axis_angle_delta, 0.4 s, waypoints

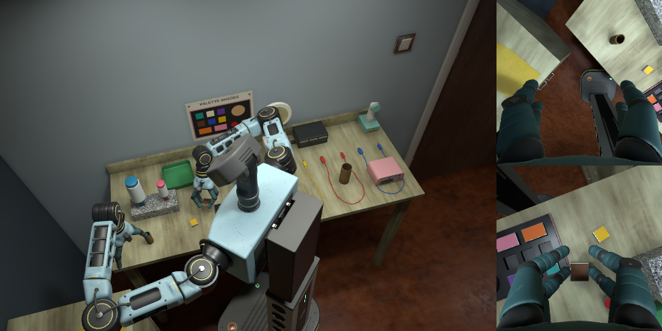R 363 -118 86, -16 36 -92, 91 42 0, 26, tips 19 -21 131, 19 21 131, -19 21 131, -19 -21 131. L 406 241 248, 0 0 -100, 0 -100 0, 112, tips 19 66 131, 19 -66 131, -19 -66 131, -19 66 131. Base. Camera -327 525 1440, 36 -52 -78, -85 -52 -5

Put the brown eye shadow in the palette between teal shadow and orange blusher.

right position: 0.0 0.0 0.0; gripper: 2.6; thumb: 0.0 0.1 0.0; index: 0.0 0.0 0.0; middle: 0.0 -0.5 -0.1; ring: 0.0 0.6 -0.1
left position: 0.0 0.0 0.0; rotation: 0.61 -0.79 -0.04 0.1
base: -1.5 -0.9 0.0
